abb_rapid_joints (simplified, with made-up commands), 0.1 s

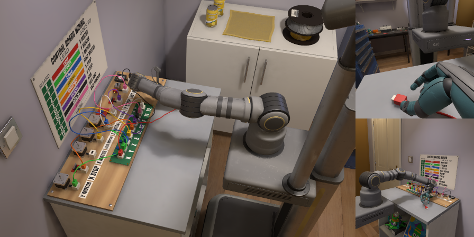R joints -13 85 -62 55 -155 -110 13, 407 -194 896, -41 -65 -64, -85 53 0, 15, tips 13 20 104, 13 58 105, 6 37 63. Torso joints 572. Base. Camera 162 875 1960, 16 -66 -74, -97 -24 0
MoveAbsJ [-13.1,85.4,-62.2,54.7,-155.3,-110.5,12.6], v10, fine, tool0;
g_MoveTo 15.0;
Set_thumb [12.9,20.0,104.3];
Set_index [12.6,58.5,105.4];
Set_middle [5.5,36.8,62.5];
Set_torso [572.0];
Set_base [0.0,0.0,0.0];

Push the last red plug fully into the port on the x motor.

MoveAbsJ [-13.1,85.6,-62.2,55.4,-155.4,-109.7,12.3], v30, fine, tool0;
g_MoveTo 15.3;
Set_thumb [13.0,19.8,104.3];
Set_index [12.5,58.2,105.4];
Set_middle [5.5,36.8,62.6];
